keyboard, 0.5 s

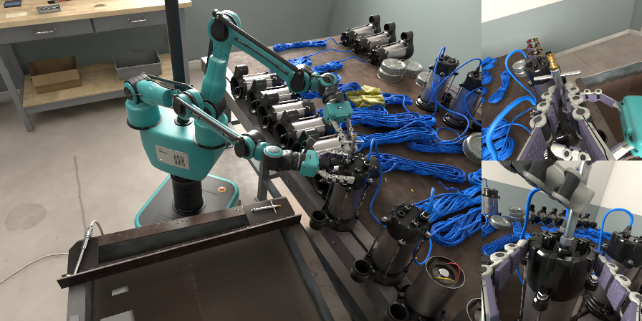R 376 778 859, 99 5 -12, -12 0 -99, 99. L 363 697 872, 17 34 -92, -98 0 -18, 11. Camera 1031, 1 66 75, 100 -2 0

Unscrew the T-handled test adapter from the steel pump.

R> x19 L> a3 s1 q18 x11
